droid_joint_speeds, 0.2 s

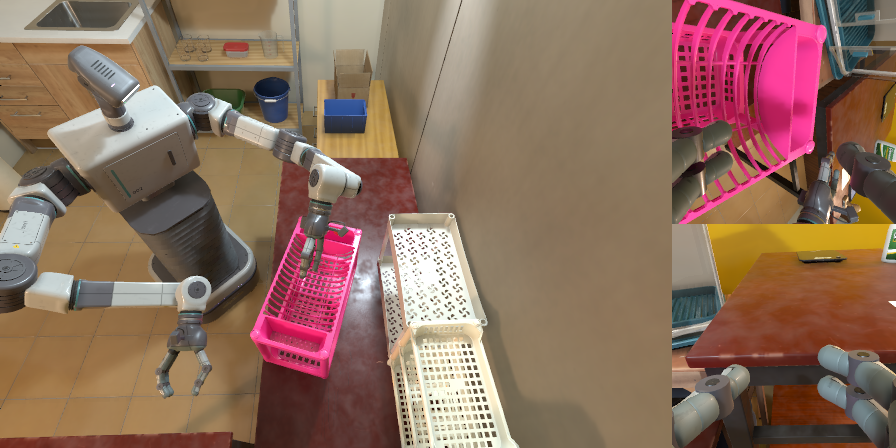R joints 117 33 -128 99 28 -94 -146, 775 -302 255, 69 -67 -26, -69 -72 1, 46, tips 0 -32 145, 12 31 147, -12 31 147. L joints 93 25 -47 55 -92 76 -40, 803 97 372, 36 -65 -67, 32 -59 74, 71, tips 0 45 145, 12 -43 147, -12 -43 147. Torso joints 159. Camera 1124 -161 1138, -39 44 -81, 72 69 3

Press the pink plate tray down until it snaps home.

done
